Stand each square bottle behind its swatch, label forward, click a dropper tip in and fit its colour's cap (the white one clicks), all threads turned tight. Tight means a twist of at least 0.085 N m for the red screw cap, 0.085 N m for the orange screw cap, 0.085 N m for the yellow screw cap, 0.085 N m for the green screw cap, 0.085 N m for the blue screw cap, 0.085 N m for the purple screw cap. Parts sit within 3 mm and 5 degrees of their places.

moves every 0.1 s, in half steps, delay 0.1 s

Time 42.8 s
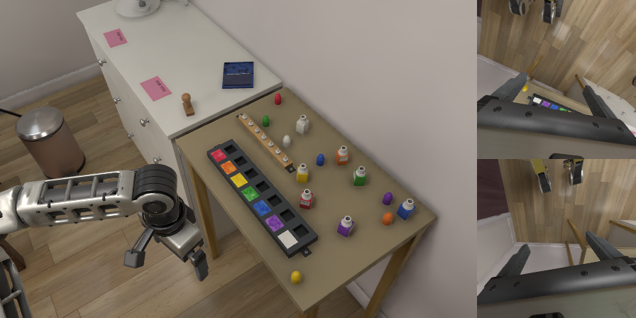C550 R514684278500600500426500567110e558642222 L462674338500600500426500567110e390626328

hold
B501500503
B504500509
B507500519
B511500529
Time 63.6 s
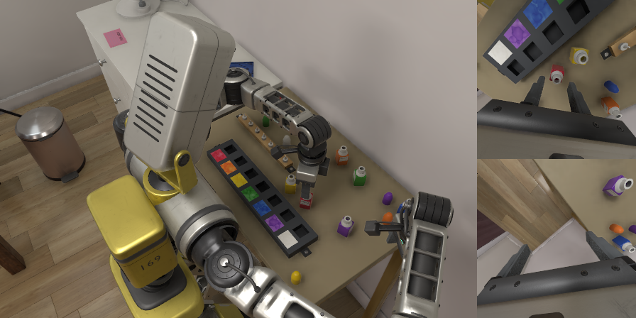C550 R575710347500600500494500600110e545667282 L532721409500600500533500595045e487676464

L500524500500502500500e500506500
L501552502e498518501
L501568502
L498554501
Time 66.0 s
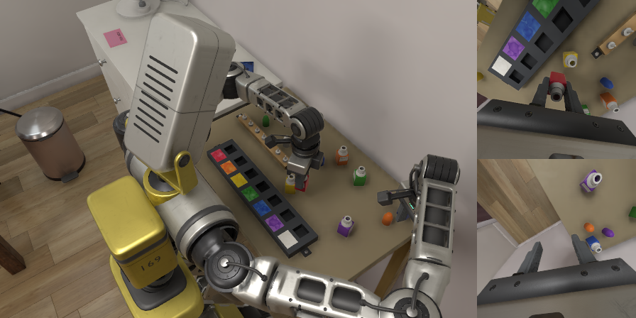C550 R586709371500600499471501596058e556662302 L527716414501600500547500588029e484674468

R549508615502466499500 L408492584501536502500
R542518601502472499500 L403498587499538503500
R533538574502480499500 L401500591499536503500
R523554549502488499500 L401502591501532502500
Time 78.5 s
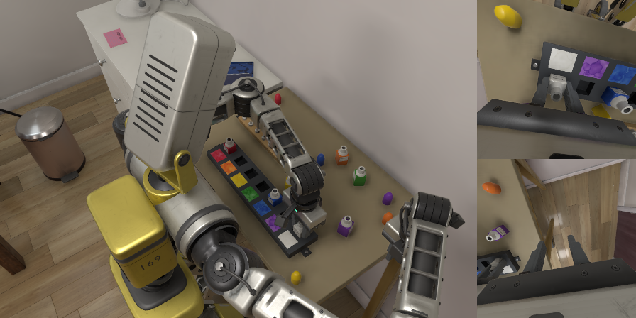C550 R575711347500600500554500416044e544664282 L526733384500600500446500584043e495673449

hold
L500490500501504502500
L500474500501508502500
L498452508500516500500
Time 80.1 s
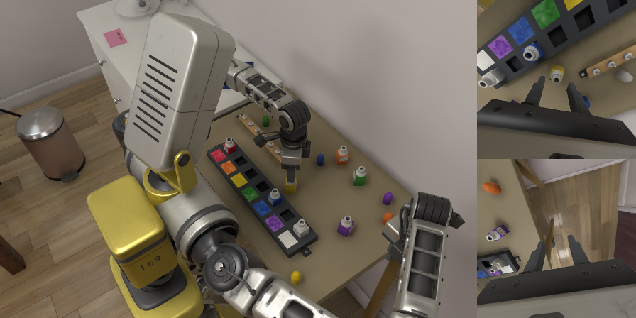C550 R575711347500600500554500416044e544664282 L523721422501600500518500598044e476670477

hold
hold
L502510499
L502526499
L500552500
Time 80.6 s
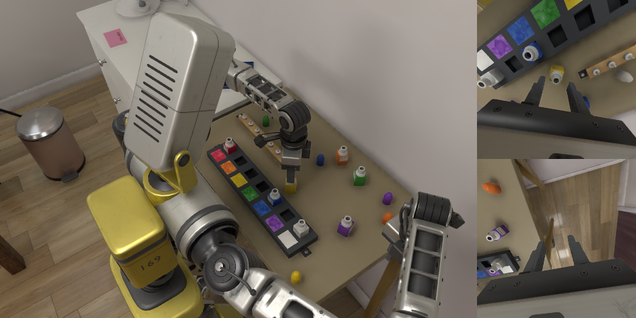C550 R575711347500600500554500416044e544664282 L523722422501600500518500598044e476670477

L500570500
L500556500
L500528500500502500500
L500508500
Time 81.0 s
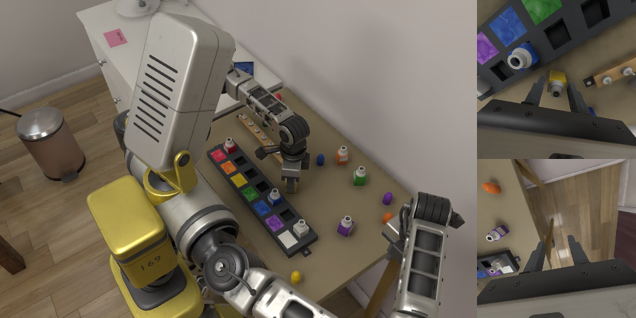C550 R575711347500600500554500416044e544664282 L523734422500600500518500598044e476677477

hold
hold
L500500500500500500481
hold
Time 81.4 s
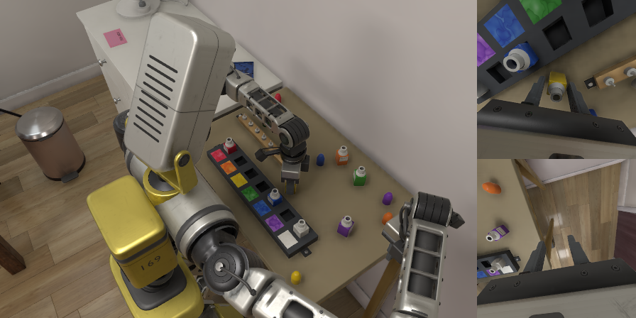C550 R575711347500600500554500416044e544664282 L523735422501600500519500598044e476677477

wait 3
L500500500500500500495
hold
hold
R499496503500492500500 L497490499501510502500
R496492509500480500500 L494476501501526502500
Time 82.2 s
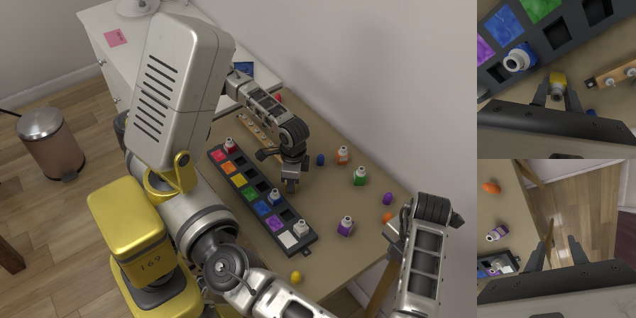C550 R575711347500600500554500416044e544664282 L523735422500600500519500598029e476677477

R489494521500458500500 L487456506500552500500
R483498534500438500500 L480444510500578500500e482464516
R476500552500420500500 L468454512500594500500
R468500566500410500500e526474547 L458472516500600500500
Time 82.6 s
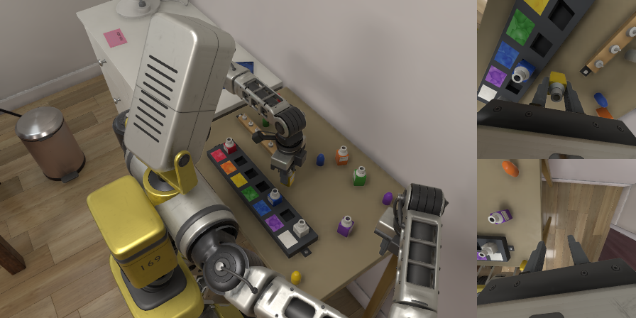C550 R572709352500600500580500441044e546663285 L520725423501600500560499580029e474672479

R460500580500406500500 L450488521499604503500
R456500590500404500500 L443496525501604502500
R456502590501404502500 L440500525500604500500
R457500584501406502500 L440500525500604500500
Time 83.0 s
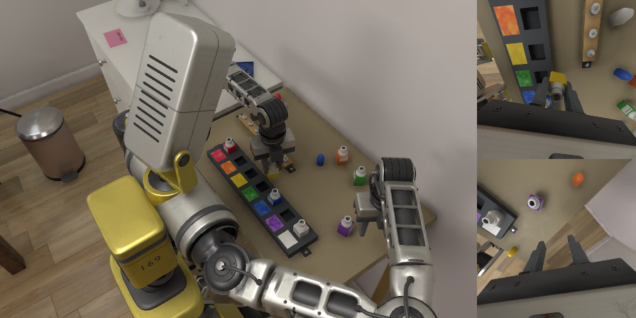C550 R564710370500600499600500508044e552658297 L508723428500600500599500515029e466671485

R465506570500410500500e520488567 L447500520501604502500e454500525
R473516556500414500500e515496552 L457500517501604502500e460498519
R482538536501432502500e512512535 L468504512500598500500e468502512
R490554522501454502500e509520523 L476508510500586500500
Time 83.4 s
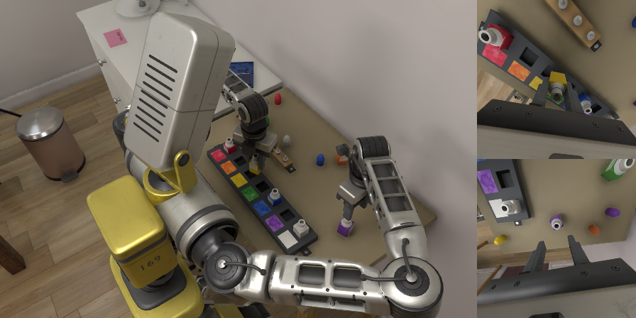C550 R557712384500600499574500567044e557656311 L498723433500600500582500442029e456672490

R495548510500476500500 L485512507501560502500
R498530504502490499500 L495512503501532502500
R500514500 L498510501500514500500
L500506500
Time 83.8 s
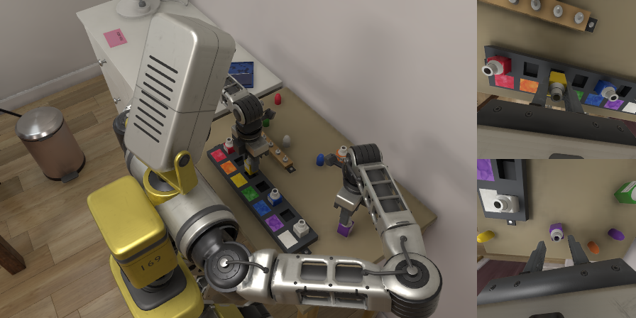C550 R556721387500600500562500578044e559659315 L495725434500600500554500416029e452673492

hold
R500500500 L500500500
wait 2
R498510501 L500508500
R499526503500498500500 L501518502
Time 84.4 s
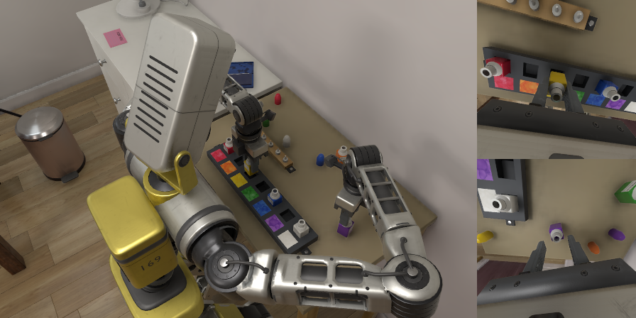C550 R556721386500600500563500578044e559660314 L495726434500600500554500416029e452674492

R499552503 L501524502
R501570502 L500524500
R500556500 L500522500
R500528500500500500481 L500518500
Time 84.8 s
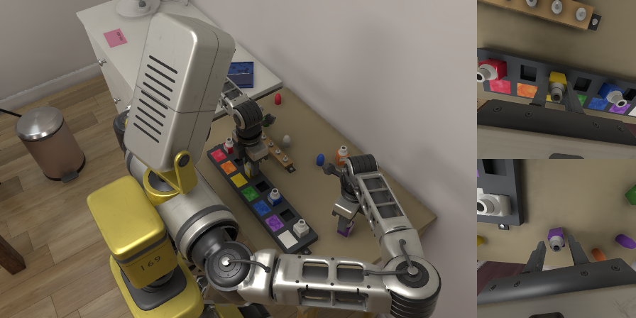C550 R556731387500600500562500579044e560664316 L495730434500600500554500416029e452676492

L500512500
R502502499 L500510500
hold
R502502499500500500495
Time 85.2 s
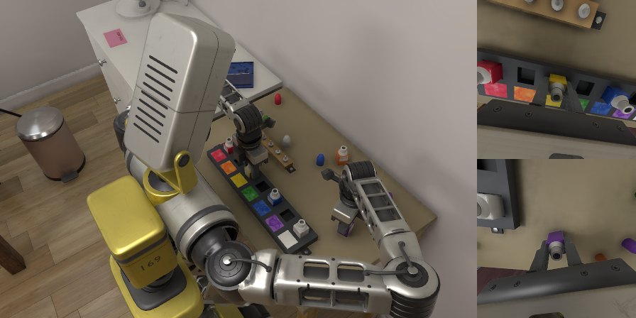C550 R556735387500600500562500579029e560666316 L495734434500600500554500416029e452678492

hold
hold
L500502500500500500515
hold
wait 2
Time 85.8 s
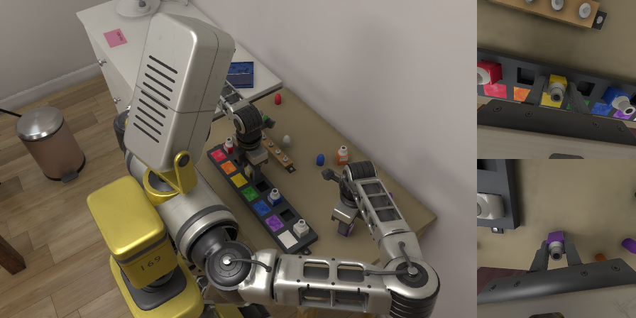C550 R556735387500600500562500579029e560666316 L495734434500600500554500416044e452678492

R497494499500506500500 L500494500
R494478501500514500500 L500484500500496500500
R484448505500534500500 L503466501500490500500
R470420509500562500500e494456506 L508444502500482500500
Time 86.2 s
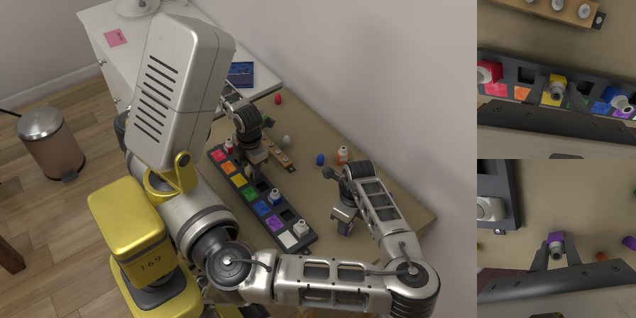C550 R555733387500600500566500575029e560665316 L495732434500600500555500416044e452678492

R453412512500584500500e492446514 L526436505500472500500
R435422516498594501500 L550442509500462500500
R421446520498598501500 L580462517500452500500
R410474522500600500500 L607482522500444500500
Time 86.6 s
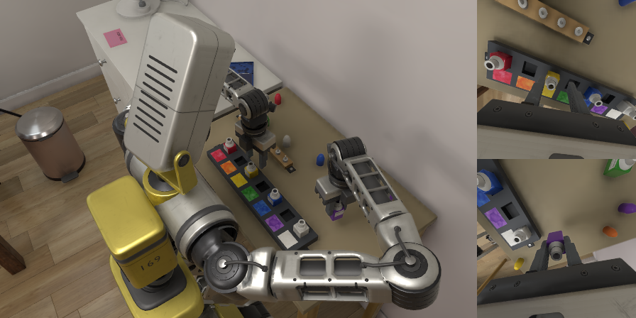C550 R546716390500600500596500529029e559655319 L501720435500600500570500429044e455671491

R410494522500602500500e492462552 L622496524500440500500e565490465
R417500522500602500500e488462554 L630500526500438500500e573490458
R431510518500598500500e488470549 L633502527502440499500e574494448
R449526512501590502500e491484543 L633502527501444497500e577496437
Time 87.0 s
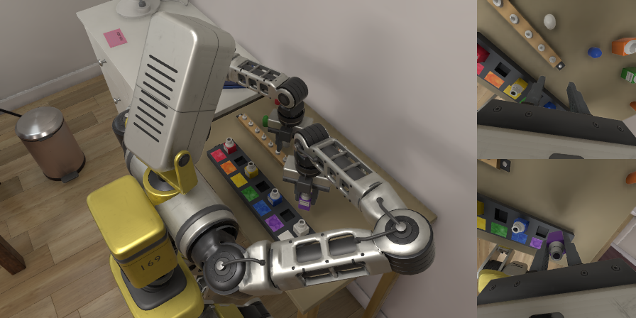C550 R527712395501600500590499456029e557647330 L526718440499600500594501465044e468669483

R467538508501570502500 L625502525501450497500
R481550504501542502500 L612504523502460499500
R492550502500522500500 L596508519502470499500
R497538499 L572514515501480497500
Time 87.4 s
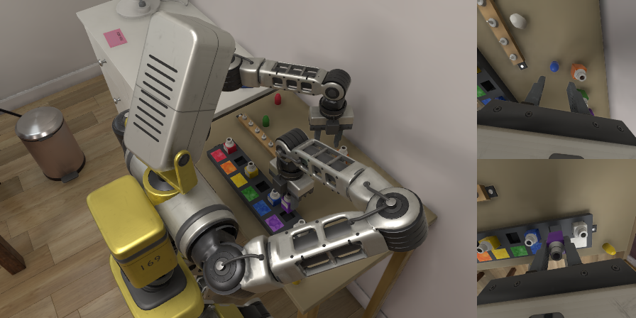C550 R519720397500600500557500418029e556646338 L552718445499600499600501502044e484668468

R500522500 L548518510501488497500
R500510500 L526516508
L511510503502498499500
hold
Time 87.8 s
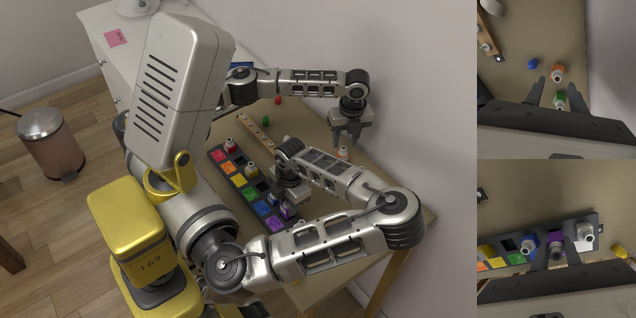C550 R519726397500600500554500416029e557649340 L563721447500600499599501513044e492670456

L500502500
hold
hold
R501506502 L498512501500502500500
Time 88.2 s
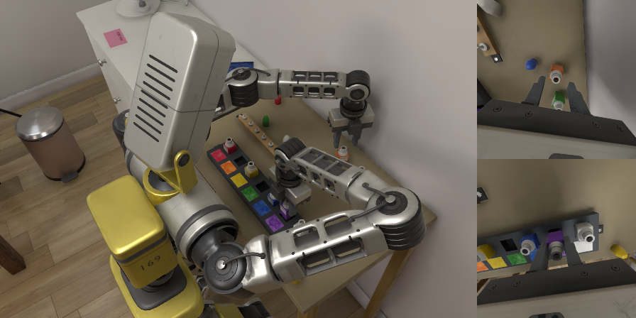C550 R519726397500600500554500416029e557649340 L564721447500600500599500513044e492670455

R502514503 L497526499500504500500
R501520502 L498552501
R500522500 L498568501
R500522500 L498556501
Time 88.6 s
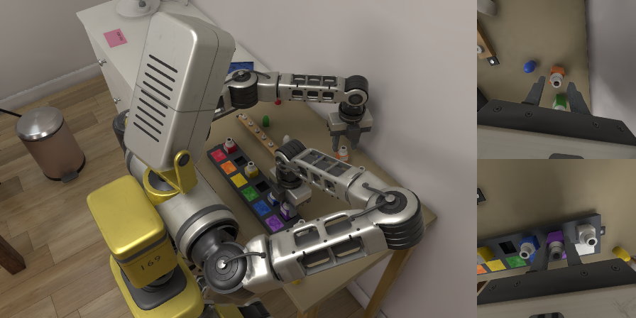C550 R519728397500600500554500416029e557650341 L563727447500600500599500511044e492673456

R500520500 L500528500500500500481
R500514500 L500508500
R500510500
hold
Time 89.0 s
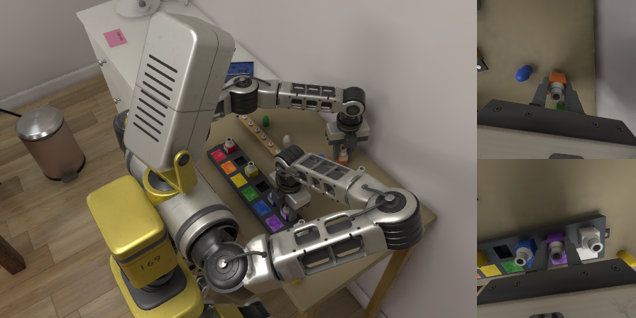C550 R519733397500600500554500416029e558652342 L563735447500600500599500511029e492677456

L502504499500500500495
hold
hold
R500500500500500500515 L500504500
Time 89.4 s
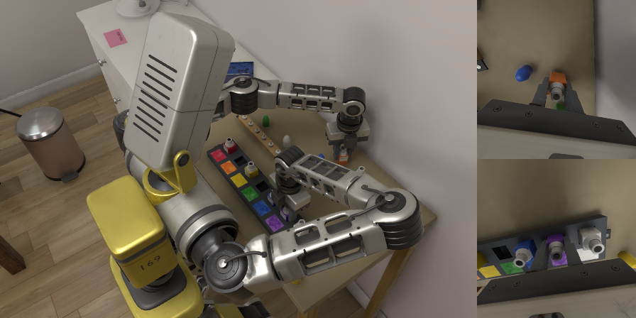C550 R519733397500600500554500416029e558652342 L563735447500600500599500511029e492677456

hold
hold
hold
L500502500
L497490499500502500500
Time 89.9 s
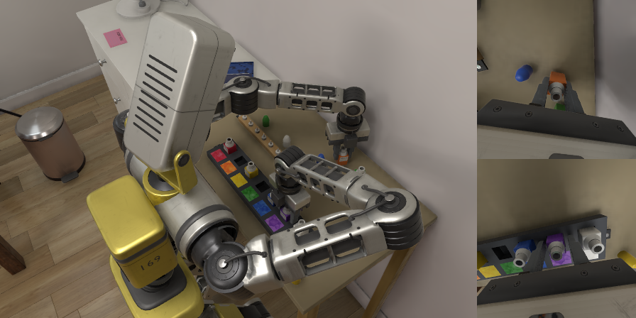C550 R519733397500600500554500416044e558652342 L563735447500600500599500511029e492677456

R501498502 L490474499500508500500e490480518
R501490502500502500500 L468442501500516500500e474464546
R507476503500504500500 L443418499500524500500e458458565
R519456512500508500500 L415416498500536500500e437458581
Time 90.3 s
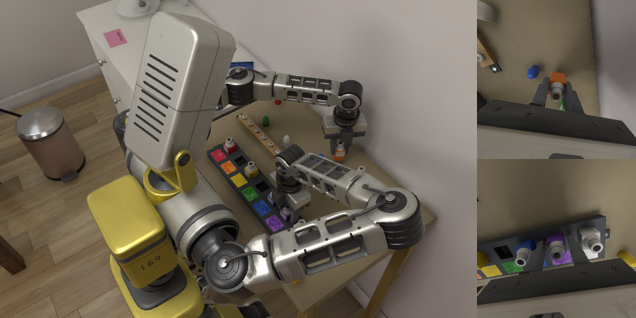C550 R519732397500600500553500415044e558652342 L559726447500600500600500503029e489674461

R533440520500514500500 L393428497500544500500
R556440531500520500500e492478484 L377452497499554503500
R582452546500526500500e495484496 L368472498499560503500
R600476557500534500500e498502513 L365490497499564503500
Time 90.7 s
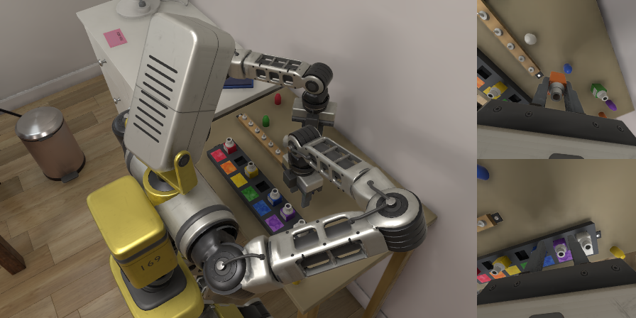C550 R529720403500600500543500410044e557647338 L535713447501600500595499468029e474667478

R611492564500538500500e500512528 L365498497499566503500
R615500566500538500500 L365500497499562503500
R615502566499536498500 L365502497498554501500
R606504560499532498500 L380514498498544501500
